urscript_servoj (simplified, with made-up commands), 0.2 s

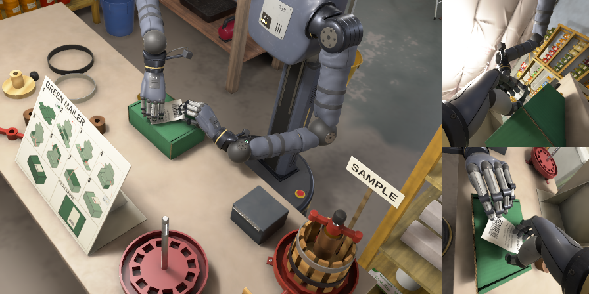R joints 78 30 -88 95 76 -64 8, 531 -49 98, -11 -20 -97, 53 82 -23, 53, tips 15 13 124, 22 81 126, 4 81 126, -12 81 122, -27 82 109. L joints 5 16 -14 94 121 -58 -106, 475 23 103, 39 -84 -37, 6 42 -91, 18, tips 12 -28 125, 21 -62 125, 4 -62 125, -12 -62 121, -27 -64 110. Torso joints 688. Base. Camera 1146 916 1140, -47 -50 -73, -79 61 10
right: servoj([1.3700, 0.5272, -1.5340, 1.6511, 1.3182, -1.1125, 0.1354])
right: rq_move(115)
right: set_thumb([0.015, 0.013, 0.124])
right: set_index([0.022, 0.081, 0.126])
right: set_middle([0.004, 0.081, 0.126])
right: set_ring([-0.012, 0.081, 0.122])
right: set_little([-0.027, 0.082, 0.109])
left: servoj([0.0893, 0.2765, -0.2475, 1.6477, 2.1043, -1.0129, -1.8421])
left: rq_move(206)
left: set_thumb([0.012, -0.028, 0.125])
left: set_index([0.021, -0.062, 0.125])
left: set_middle([0.004, -0.062, 0.125])
left: set_ring([-0.012, -0.062, 0.121])
left: set_little([-0.027, -0.064, 0.110])
set_torso([0.688])
set_base([0.000, 0.000, 0.0000])

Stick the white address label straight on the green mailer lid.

right: servoj([1.3648, 0.5198, -1.5432, 1.6344, 1.3188, -1.1189, 0.1286])
right: rq_move(110)
right: set_thumb([0.015, 0.014, 0.124])
right: set_index([0.021, 0.087, 0.125])
right: set_middle([0.004, 0.080, 0.126])
right: set_ring([-0.012, 0.080, 0.122])
right: set_little([-0.028, 0.082, 0.109])
left: servoj([0.0725, 0.2762, -0.2359, 1.6605, 2.1008, -0.9951, -1.8469])
left: rq_move(213)
left: set_thumb([0.015, -0.032, 0.125])
set_base([0.000, 0.000, -0.0002])
